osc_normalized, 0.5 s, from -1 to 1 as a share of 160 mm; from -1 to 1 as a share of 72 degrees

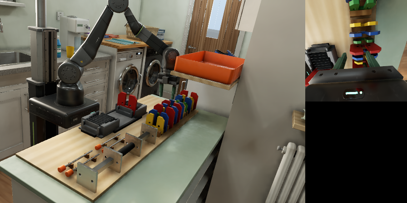R 527 245 153, 7 0 -100, 100 -1 7, 60. Base. Camera 1011 -914 573, -41 84 -35, 87 48 14

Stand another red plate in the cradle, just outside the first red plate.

[-0.001, -0.002, -0.011, 0.000, 0.000, 0.000, -0.09, 0.000, 0.000, 0.000]
